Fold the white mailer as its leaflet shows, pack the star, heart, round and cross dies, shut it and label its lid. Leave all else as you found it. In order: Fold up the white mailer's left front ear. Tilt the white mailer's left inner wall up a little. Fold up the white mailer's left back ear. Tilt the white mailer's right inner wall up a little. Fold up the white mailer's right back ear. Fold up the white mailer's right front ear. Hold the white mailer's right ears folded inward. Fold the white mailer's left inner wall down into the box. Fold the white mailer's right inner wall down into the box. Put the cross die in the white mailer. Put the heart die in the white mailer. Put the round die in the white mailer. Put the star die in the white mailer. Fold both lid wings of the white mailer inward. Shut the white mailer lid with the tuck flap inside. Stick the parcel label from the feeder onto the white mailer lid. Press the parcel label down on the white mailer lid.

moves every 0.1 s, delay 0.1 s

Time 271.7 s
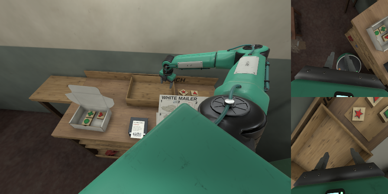C550 R545653406508599509574500432072e611563350 L365614260487598516577500564034e358555158 E459550

R569498507500509499500
R567504507500509500500
R561514507500508500500
R540536504500505500500
R517551502
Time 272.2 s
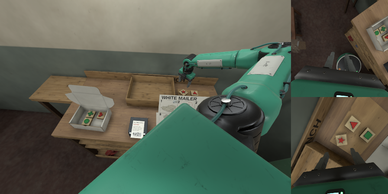C550 R580656411509599507562500421072e622556340 L365614260487598516577500564034e358556159 E459550

R502538501
R499514500
hold
hold
hold
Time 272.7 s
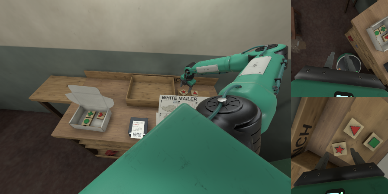C551 R585671411509599507561500420072e619559343 L365614260487598516577500564034e358555158 E459550

hold
R499515499
R500529499501501499500
R500531498
R500521499501501500479
